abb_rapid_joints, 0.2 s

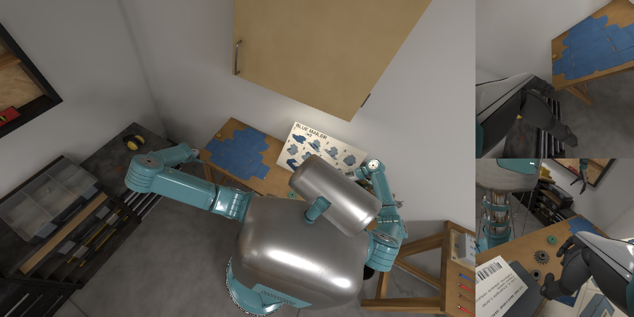R joints 47 36 -34 79 88 -100 -63, 435 -232 131, -23 -2 -97, -8 100 0, 27, tips 16 18 107, 16 76 108, 7 44 74. L joints 32 121 -64 122 78 -26 38, 285 526 192, -17 -4 -98, -95 -26 17, 96, tips 15 12 123, 21 -106 124, 4 -106 125. Torso joints 374. Base. Camera -232 159 1149, 55 15 -82, 32 -95 4
T_ROB_R: MoveAbsJ [46.7,36.0,-34.1,79.0,88.4,-99.9,-62.6], vmax, fine, tool0;
T_ROB_R: g_MoveTo 26.6;
T_ROB_R: Set_thumb [16.5,18.2,106.8];
T_ROB_R: Set_index [16.2,75.7,107.5];
T_ROB_R: Set_middle [6.6,43.9,73.9];
T_ROB_L: MoveAbsJ [31.8,121.2,-63.6,122.4,78.2,-25.6,38.0], vmax, fine, tool0;
T_ROB_L: g_MoveTo 96.0;
T_ROB_L: Set_thumb [15.2,12.0,123.1];
T_ROB_L: Set_index [21.2,-105.7,124.2];
T_ROB_L: Set_middle [4.1,-106.2,125.3];
Set_torso [374.3];
Set_base [0.0,0.0,0.0];

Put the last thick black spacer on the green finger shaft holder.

T_ROB_R: MoveAbsJ [51.4,30.1,-39.7,70.4,86.3,-104.5,-75.7], vmax, fine, tool0;
T_ROB_R: g_MoveTo 26.3;
T_ROB_R: Set_index [16.2,75.6,106.7];
T_ROB_R: Set_middle [6.6,44.0,73.9];
T_ROB_L: MoveAbsJ [31.8,121.2,-63.6,122.4,78.3,-25.5,37.9], vmax, fine, tool0;
Set_base [0.0,0.2,0.0];
